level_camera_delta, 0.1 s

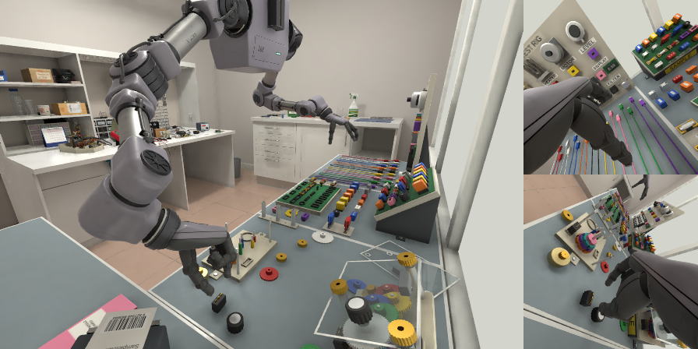R -83 323 356, 36 91 -19, 64 -9 77, 19, tips 15 23 124, 23 70 126, 5 44 74, -11 40 66, -27 38 60. L 381 201 1116, 20 97 -13, -81 24 53, 96, tips 15 12 123, 26 -105 124, 5 -106 125, -16 -106 122, -40 -102 103. Base. Camera 391, 0 31 95, 100 1 0

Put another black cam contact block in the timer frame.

R499505500500500500501t501499500i500500500m500500500r500500500l500500500 B500500500
